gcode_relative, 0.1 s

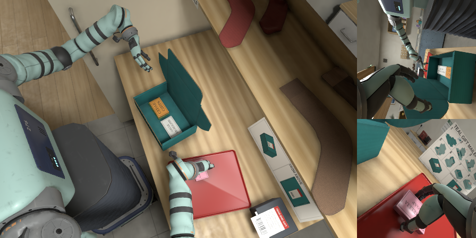R 456 -234 17, 0 0 -100, 97 -25 0, 66, tips 13 0 105, 18 78 105, 3 79 105. L 484 214 197, 41 -47 -78, 42 86 -30, 60, tips 12 -3 105, 18 -76 105, 3 -76 105. Base. Camera 281 -315 912, 23 33 -92, 85 -53 2

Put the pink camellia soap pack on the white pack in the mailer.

T1 G91 G1 X0.0 Y0.0 Z0.0 A0.0 B0.0 C0.0 S44.4
T1 M100 (thumb) 0.1 2.9 0.0
T1 M100 (middle) 0.0 -3.4 0.0
T2 G91 G1 X0.0 Y0.0 Z0.0 A0.0 B0.0 C0.0 S60.7
